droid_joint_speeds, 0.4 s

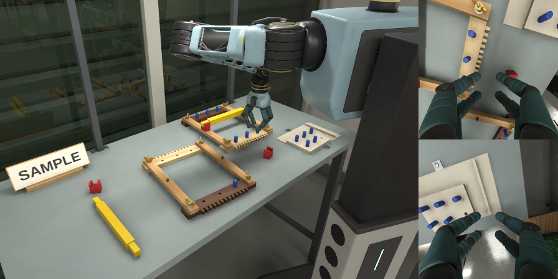R joints 51 62 -75 123 -116 82 -38, 370 -218 108, 0 1 -100, 14 -99 -1, 24, tips 19 -20 131, 19 20 131, -19 20 131, -19 -20 131. L joints 87 43 -113 118 -105 69 -63, 371 131 108, 0 0 -100, -79 -61 0, 24, tips 19 20 131, 19 -20 131, -19 -20 131, -19 20 131. Torso joints 801. Base. Camera -562 597 641, 83 -25 -50, -29 -96 1

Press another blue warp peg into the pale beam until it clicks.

[0.00, 0.00, 0.00, 0.00, 0.00, 0.00, 0.00, 0.79, 0.000, 0.000, 0.000, 0.000, 0.000, 0.000, 0.000, 0.000, 0.000, 0.000, 0.000, 0.000, -0.10, -0.38, 0.06, -0.13, -0.03, 0.04, 0.28, 0.78, 0.000, 0.000, 0.000, 0.000, 0.000, 0.000, 0.000, 0.000, 0.000, 0.000, 0.000, 0.000, 0.000, 0.000, 0.000, 0.000]
